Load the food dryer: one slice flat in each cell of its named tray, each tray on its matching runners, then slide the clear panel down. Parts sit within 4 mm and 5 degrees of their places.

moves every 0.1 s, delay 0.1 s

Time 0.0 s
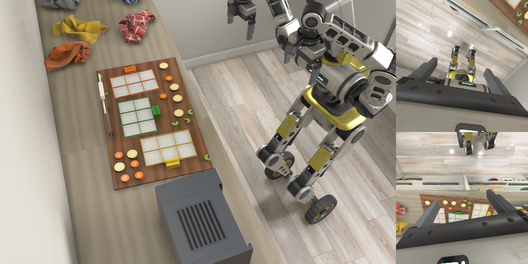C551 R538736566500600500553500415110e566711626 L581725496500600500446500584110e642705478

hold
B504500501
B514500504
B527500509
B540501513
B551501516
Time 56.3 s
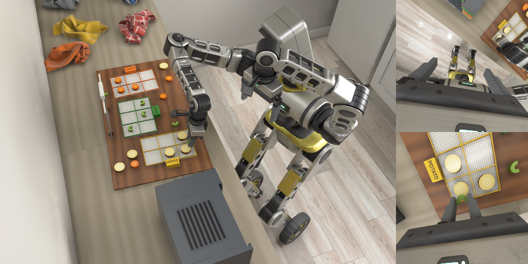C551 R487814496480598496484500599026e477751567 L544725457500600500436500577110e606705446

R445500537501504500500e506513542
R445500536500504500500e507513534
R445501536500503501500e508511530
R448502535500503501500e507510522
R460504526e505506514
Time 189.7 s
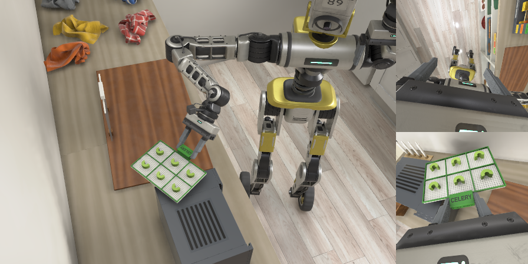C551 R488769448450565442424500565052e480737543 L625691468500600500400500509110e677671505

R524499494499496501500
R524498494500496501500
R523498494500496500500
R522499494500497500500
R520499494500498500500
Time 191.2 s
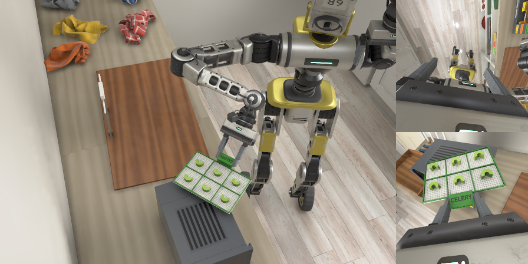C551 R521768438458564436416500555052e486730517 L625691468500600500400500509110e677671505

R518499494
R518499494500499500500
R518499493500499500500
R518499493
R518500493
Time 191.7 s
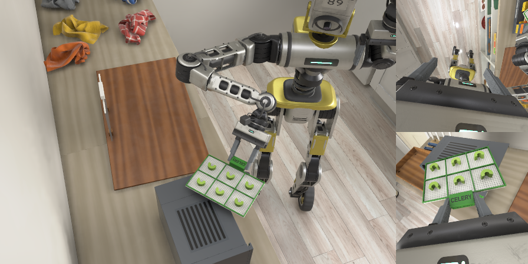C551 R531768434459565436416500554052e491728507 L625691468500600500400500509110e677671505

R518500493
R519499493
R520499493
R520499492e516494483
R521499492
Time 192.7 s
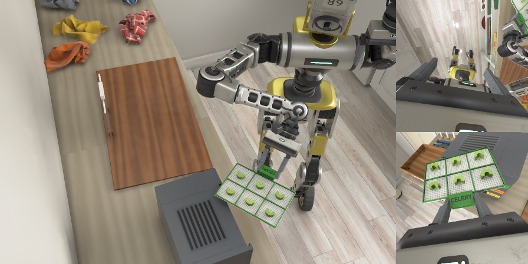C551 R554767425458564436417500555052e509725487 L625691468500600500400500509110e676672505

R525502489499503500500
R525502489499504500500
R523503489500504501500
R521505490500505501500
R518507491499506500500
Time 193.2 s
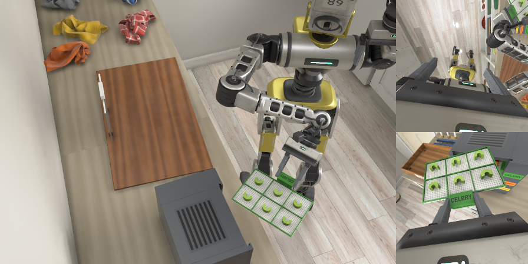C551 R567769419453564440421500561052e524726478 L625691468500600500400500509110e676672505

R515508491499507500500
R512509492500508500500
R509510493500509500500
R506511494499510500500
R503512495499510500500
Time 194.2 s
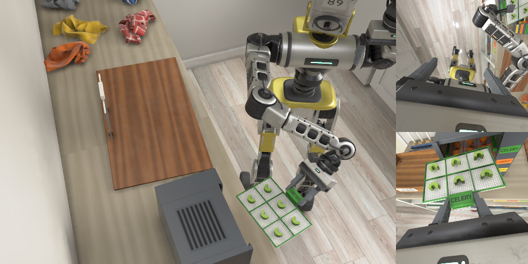C551 R573782412434564461450500586052e548734471 L626691468500600500400500509110e677671505

R489515501500513500500
R491512501500509500500
R494508501500505501500
R496503500500503501500
R496500499
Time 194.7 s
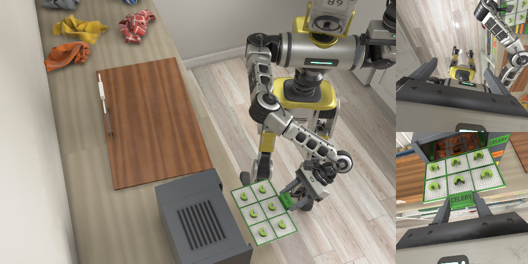C551 R568789413428564474466500594052e552738470 L625691468500600500400500509110e676672505

R497499499
R498499499
hold
hold
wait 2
R499500501
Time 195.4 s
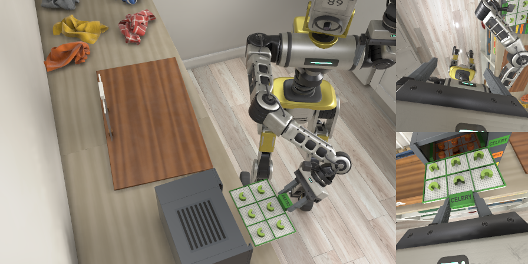C551 R567789412428564474466500594052e551739470 L625691468500600500400500509110e676672505

hold
hold
hold
R498501501500500500500
R495502501
R492502499
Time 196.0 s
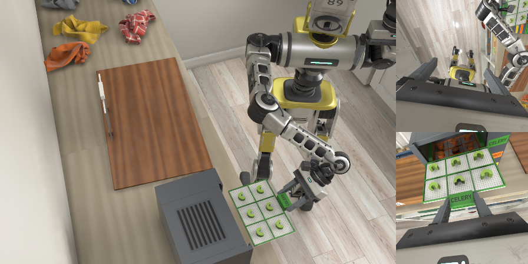C551 R566790413428564474466500594052e550739470 L626691468500600500400500509110e676672505

R489500496500500500500
R489499496
R490499496
R493500497
R493500498
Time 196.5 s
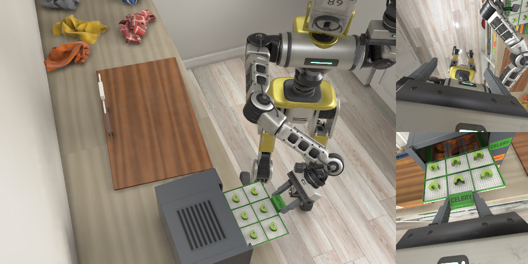C551 R562790411429565475467500594052e547739470 L626691468500600500400500509110e676672505

R493500498
hold
hold
hold
R502500502
R509500504
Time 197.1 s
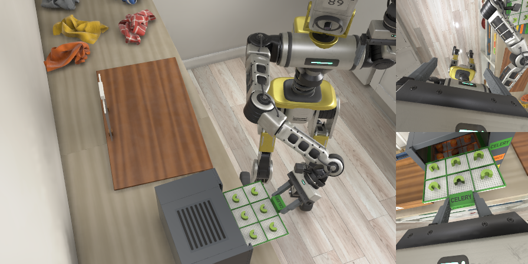C551 R562790411428565475467500595052e547739470 L626691468500600500400500509110e677672505

R509501503
R503500500
hold
R498499500
R499499500
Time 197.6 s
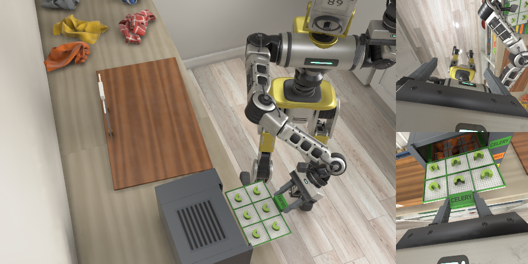C551 R564790412428565474466500594052e548739470 L625691468500600500400500509110e676672505

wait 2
R500500500
hold
R498500498
R496499497
R494499497
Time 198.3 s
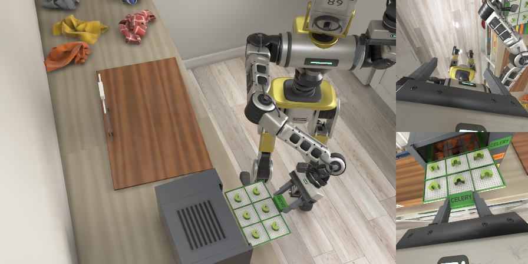C551 R563790411428565474466500594052e548739470 L625691468500600500400500509110e676672505

R494499497
R494500498
R495500499
hold
hold
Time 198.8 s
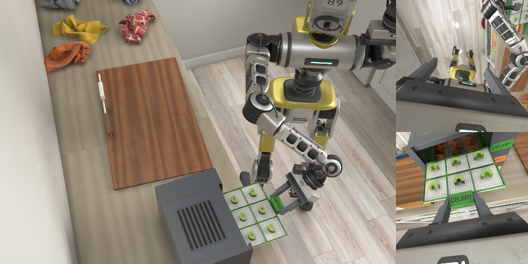C551 R560790410428565474466500594052e546739471 L625691468500600500400500509110e676672505

hold
R497499500
R493499499
R489499497
R486500495
R484500494
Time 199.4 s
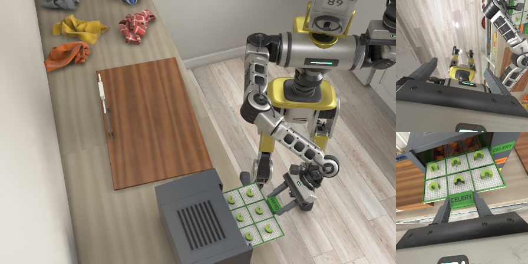C551 R557790409428565474466500594052e544739471 L625691468500600500400500509110e676672505

R483500494
R484499494
R484499494
R485499495e493495502
R486500495
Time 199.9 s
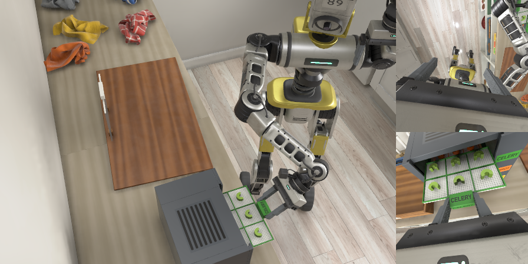C551 R548790406428565474466500594052e539739472 L625691468500600500400500509110e676672505

R487500495
R486500495
R486500495
R486500495
R487500495
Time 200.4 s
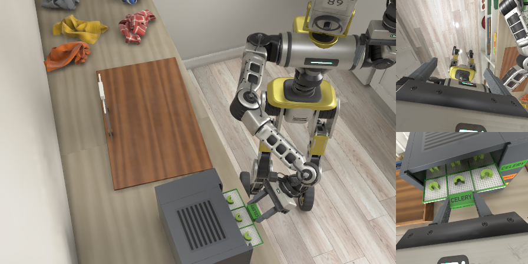C551 R540790403428565474466500594052e536738472 L625691468500600500400500509110e677671505

R487499495
R487499496
R487500496
R487500495
R487500495
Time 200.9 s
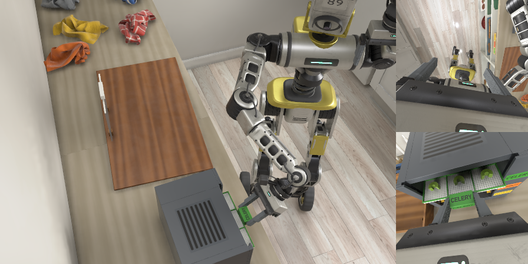C551 R533790401428565474466500594052e533738473 L625691468500600500400500509110e677671505

R488499496
R488499496
R488499495
R488500495
R488500496
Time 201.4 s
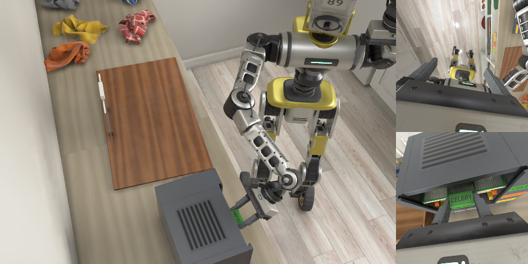C551 R526790398428565474466500594052e531739474 L625691468500600500400500509110e677671505

R489500496
R489500496
R489500496
R491500497
R494500498
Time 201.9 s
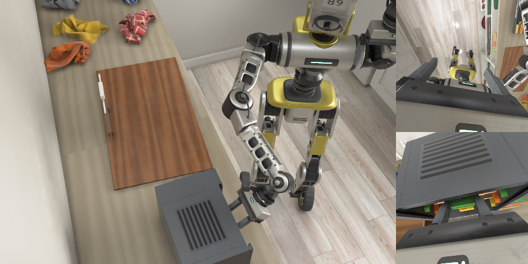C551 R520790396428565474466500594052e530739474 L625691468500600500400500509110e677671505

R496501499
R498503499500500500510
hold
hold
hold
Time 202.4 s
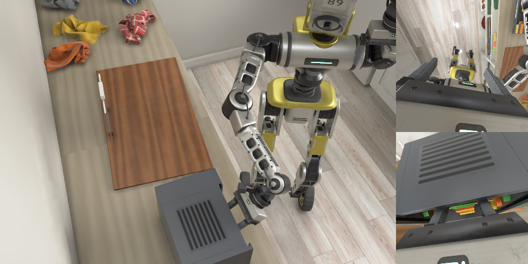C551 R518791395428565474466500594062e530740474 L625691468500600500400500509110e677671505

R500500500
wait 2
R506500502500500500503
R513500505
R521499508500500502500
R526500510499500504500e509496496
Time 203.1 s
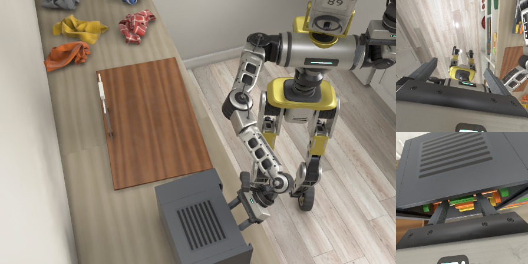C551 R521791397428565474466500594065e530740474 L625691468500600500400500509110e677671505

R524508509497500508500
R518517506495500513500
R507525503495500515500
R498527500495500514500
R496522499496500511500
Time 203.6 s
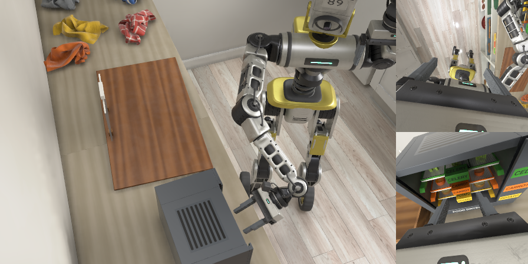C551 R530799400417547470466499594065e538745472 L626691468500600500400500509110e677671505

R498515499497500507500
R499507499
R499502500500500501500
hold
R500500500
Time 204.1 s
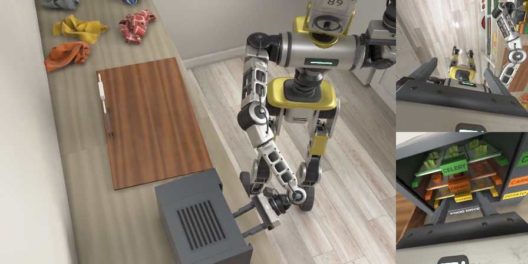C551 R529805399413538469466500594065e544752472 L625691468500600500400500509110e676671505

R502500501
R509499506
R515496512500500499500
R513493525501499496500
R505489537502499494500
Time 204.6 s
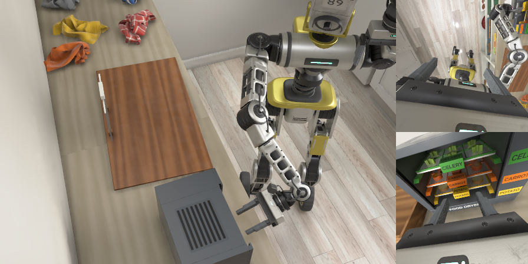C551 R534804403413539468466500594065e543751472 L626691468500600500400500509110e677671505

R494486546503499493500e454476510
R487485551504499492531e450475516
R480484555504499491500
R476482556504499491500
R471482555503500492500
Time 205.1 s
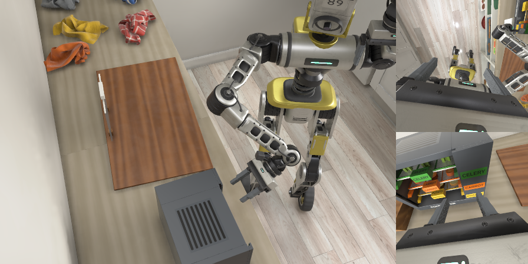C551 R528796430421553468462500593065e518739480 L626691468500600500400500509110e676672505

R465483552503501494500
R460484549503501495500
R456484546502501496500
R453484543501501498500
R451485541501502499500
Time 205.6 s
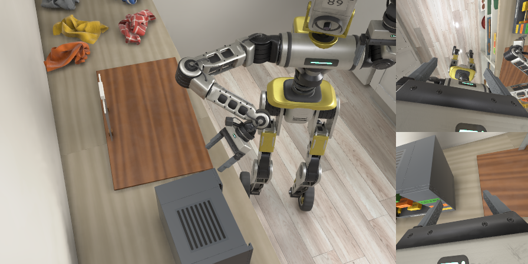C551 R508786457427562470462501593096e491733506 L625691468500600500400500509110e676672505

R450485539501502499500
R448485537501502500500
R447486536
R446486536500502501500
R446485535500502501500e514529567
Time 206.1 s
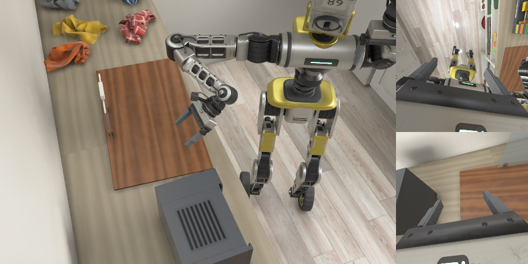C551 R480778478428563473465500594096e480740549 L625691468500600500400500509110e676672505

R446486535500502500500e519527559
R447487535500502500500e521522548
R446486536500502501500e521516538
R447486535500502501500e519515529
R447487535500502501500e515509520
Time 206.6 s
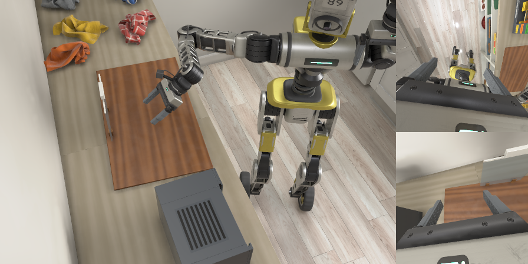C551 R450770497426563475468500595096e490753579 L625691468500600500400500509110e676672505

R447487536500502500500e511505514
R448487536501502500500e507503509
R449487536500503500500e504501505
R450488536500503500500e500498501
R454490533501502500500e498496499
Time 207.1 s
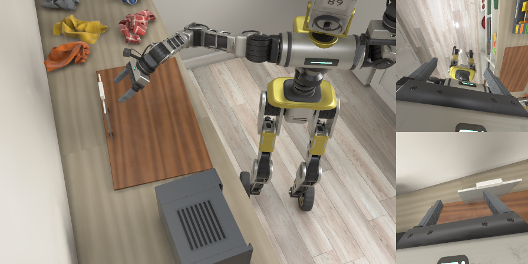C551 R422763517426564479473500596096e495756587 L625691468500600500400500509110e677671505

R460491528501501500500e495497494
R467498522500502500500
R473508518
R482516512
R490521507
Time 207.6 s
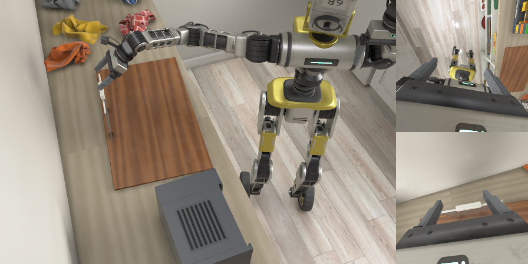C551 R403763531426564481475500597096e494755585 L625691468500600500400500509110e677671505

R496518503
R499510500
R500504499
hold
hold
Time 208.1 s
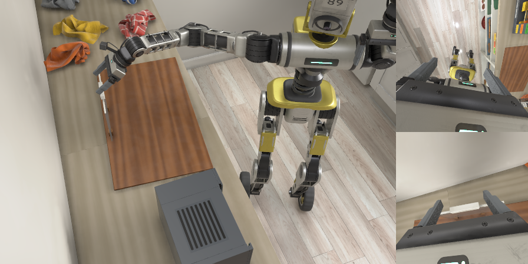C551 R401770532426564481475500597096e495756586 L625691468500600500400500509110e677671505

R502515500500501499500e503507501
R504528499e504509502
R503523499e504507503
R501511499500500500475e502503501
R500504499
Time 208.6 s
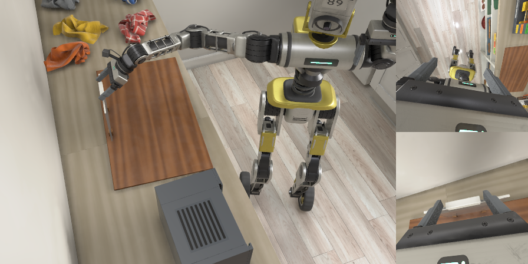C551 R402778532426565482476500597096e497759587 L625691468500600500400500509110e676672505

R500501500
hold
R500500500
R502492498
R504481496
R509471490e495494496
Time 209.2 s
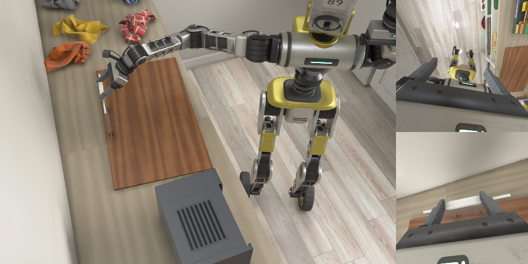C551 R402778532426565482476500597080e497759587 L625691468500600500400500509110e677671505

R514468484500499500500e494494494
R519469478e493493493
R523472474500499501500e493493492
R528472468e491492489
R532472463e488490484
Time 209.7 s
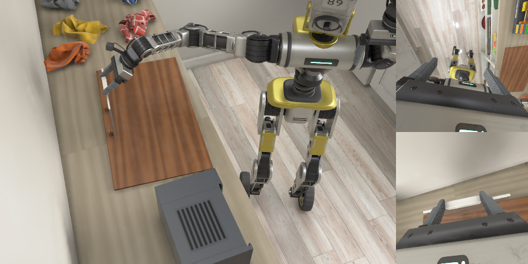C551 R411762522426565481475500597080e493755584 L625691468500600500400500509110e677671505

R534474461500499500500e487489481
R535475460e486488476
R536477460500498500500
R536478459
R537479459
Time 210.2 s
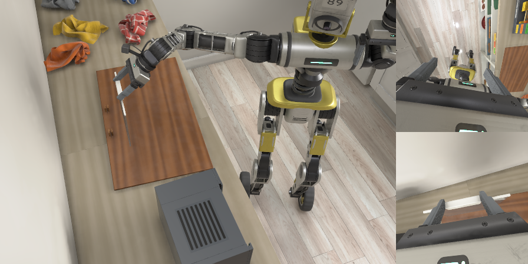C551 R427750503427565480474500597080e486748573 L625691468500600500400500509110e677671505

R537479459499499501500
R537479459
R537479460500498500500
R537478460
R537478461
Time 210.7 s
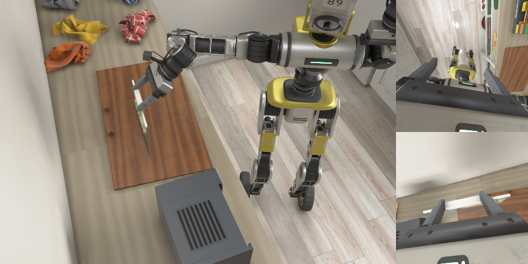C551 R449737478427565478471500596080e480738552 L625691468500600500400500509110e677671505

R537478462500499501500
R537478463500498500500e508474459
R537480462e512467464
R538481461499499501500e517465464
R539486459e521470462
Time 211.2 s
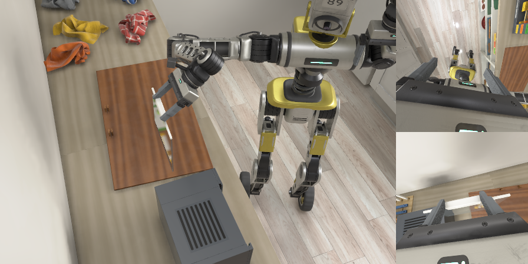C551 R470726457428565477470500595080e483724527 L625691468500600500400500509110e677671505

R540490458500499500500e525471463
R540493457500498500500e529467467
R539494457e534468468
R538495457e537477465
R538498456e539488463
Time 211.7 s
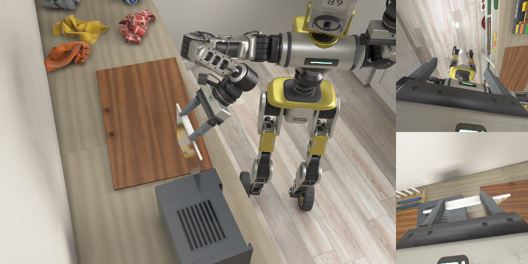C551 R491720434428565476468500595080e498707507 L625691468500600500400500509110e677671505

R538500456e542494463
R538499458e546498465
R534499463500498501500e544500470
R529499467
R523500473499499500500
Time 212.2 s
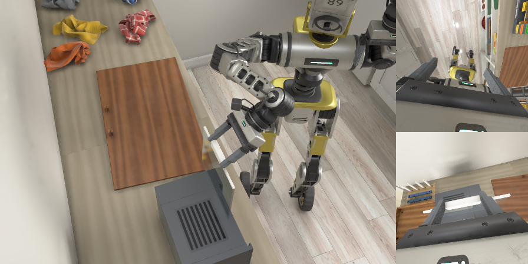C551 R511720410428565475467499594080e522703488 L626691468500600500400500509110e677671505

R519501477
R515503482
R513506486
R509508490
R505510494
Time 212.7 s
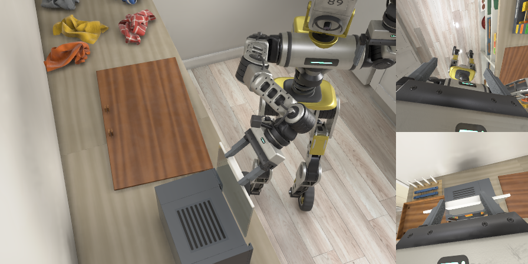C551 R521722398428565474467500594080e540707479 L625691468500600500400500509110e677671505

R502507498
R501504500
R500502500
R500501500
R500500500
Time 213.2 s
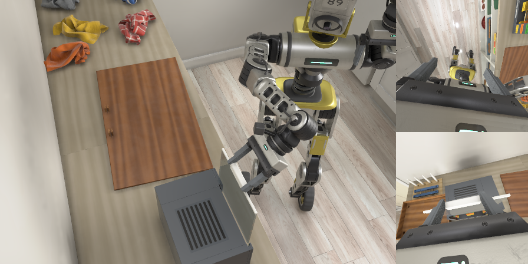C551 R523726397428565474466500594080e542709478 L625691468500600500400500509110e677671505

R500500501
hold
hold
hold
R502497501500500499500
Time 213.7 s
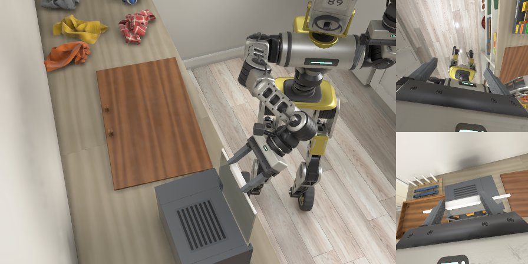C551 R523726397428565474466500594080e541709478 L625691468500600500400500509110e677671505

R503496502501500498500
R502499502
R501502501
hold
hold
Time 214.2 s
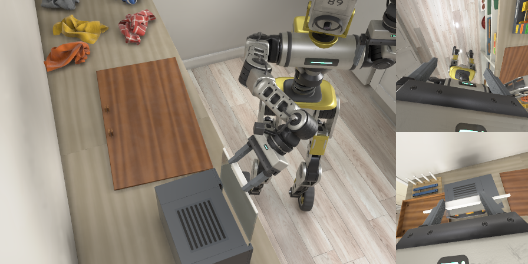C551 R523726397429566475466500594080e542709478 L625691468500600500400500509110e677671505

hold
R498502500499500499500
R496505499499500498500
R497506499
R499506500
